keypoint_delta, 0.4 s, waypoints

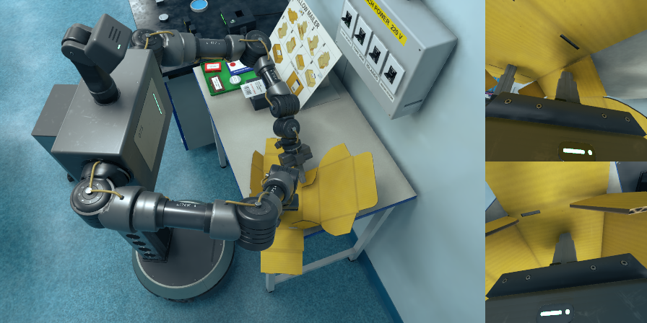R 70 1226 522, 1 100 7, -100 0 4, 0. L 156 1206 641, 28 76 -58, 90 -1 44, 0. Base. Camera 2121, -5 86 51, 100 5 0

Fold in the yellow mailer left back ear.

R503516499500500502500500502 L516457518489503496479503496 B500500500
